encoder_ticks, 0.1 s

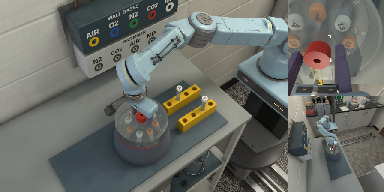R joints 28 74 87 47 146 -122 48, 737 -75 162, 0 1 -100, 24 -97 -1, 52. Torso joints 530. Base. Camera 1034 399 966, -35 -50 -79, -82 58 -1
2365,2894,3033,2583,3710,665,2591,52,530,0,0,2048

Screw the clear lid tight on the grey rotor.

2339,2922,3100,2538,3664,613,2324,52,529,0,0,2048
